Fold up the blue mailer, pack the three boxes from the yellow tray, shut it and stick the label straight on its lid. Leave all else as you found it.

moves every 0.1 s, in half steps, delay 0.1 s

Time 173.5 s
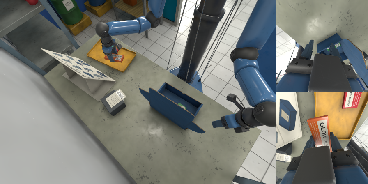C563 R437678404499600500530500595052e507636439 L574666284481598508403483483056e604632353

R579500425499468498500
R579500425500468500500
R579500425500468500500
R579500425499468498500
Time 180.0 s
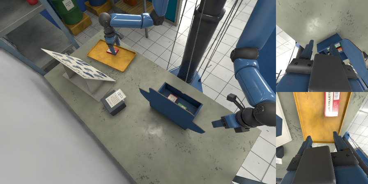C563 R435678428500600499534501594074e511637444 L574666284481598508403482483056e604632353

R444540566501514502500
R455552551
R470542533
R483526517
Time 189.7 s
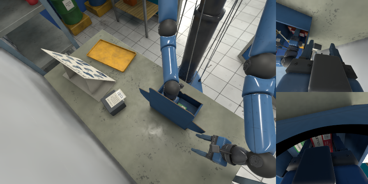C563 R521704323500600500422500563065e523625400 L542668264444577531455502411056e595610322

L526500530507510510500
L532500541510516515500
L523502550513520518500
L507502556515522521500
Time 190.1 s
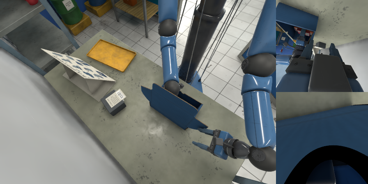C563 R521704323500600500422500563065e523626401 L547668271441571538448502415056e599615326

L490500559517518525500
L474498557518510522500
L461498549516506516500
L453500541511502512500
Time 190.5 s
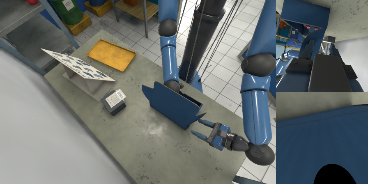C563 R521704323500600500422500563065e523626401 L546668283436556552438502422056e600617329

L445500529506502505500
L445502519503504500500
L456502514500508500500
L469502512500508500460
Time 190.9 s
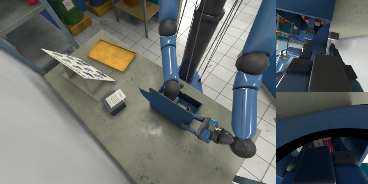C563 R521704323500600500422500563065e523626400 L535667291435550557435502424056e596618331

L483500504500506500460
L493500500501502502460
L499502498
L500502497500498500460
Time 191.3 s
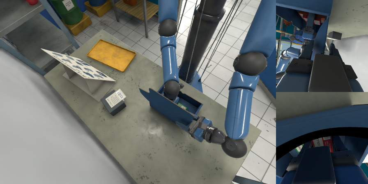C563 R521704323500600500422500563065e523626401 L531667293437550560432502427050e593616330

L499502496499500498465
hold
hold
hold
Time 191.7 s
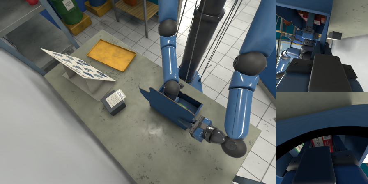C563 R521704323500600500422500563065e523626401 L531667293437550560432502427017e593617330

hold
hold
hold
R501500502
R501480502498500501500
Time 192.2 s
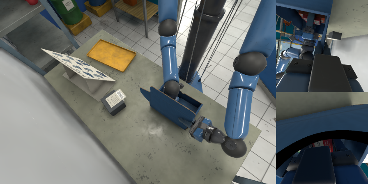C563 R521704323500600500422500563065e523626400 L531667293437550560432502427009e593617330

R503442500493500505500
R502412503492500506500
R502406506492502506500
R497414510492506506491
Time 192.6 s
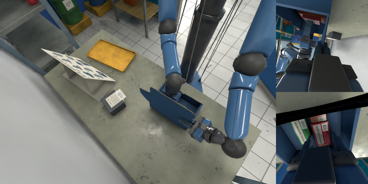C563 R521690324497600495422500563065e524629406 L531667292437550560432502427009e593617330

R477440523491516501500
R456466541492530496500
R436484555491544491500
R424490563489554488500
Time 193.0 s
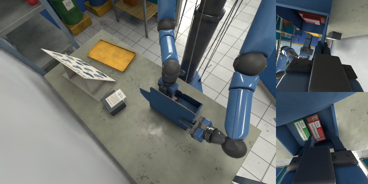C563 R515678331496599489434506575056e522632414 L531667292437550560432502427009e593617330

R419490562489560484500
R418488553489562481500
R419484527494566475500
R423480502497570468500
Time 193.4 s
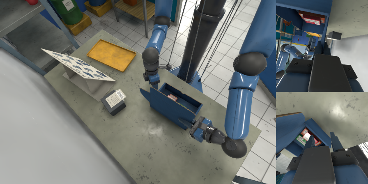C563 R497676343503598481476519595056e519636428 L531667292437550560432502427009e593617330

R427478483498568462500
R428478475500568461500
R430476471501568460500
R433474471500566458500
